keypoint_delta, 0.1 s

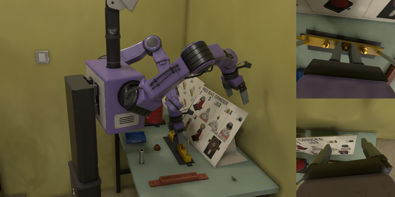R 419 481 1272, 39 90 20, 45 0 -89, 94. L 176 758 1362, 20 98 5, 24 0 -97, 27. Base. Camera 814, 1 36 93, 100 -1 0

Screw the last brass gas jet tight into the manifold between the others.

R500500500 L507497503486502489484502501
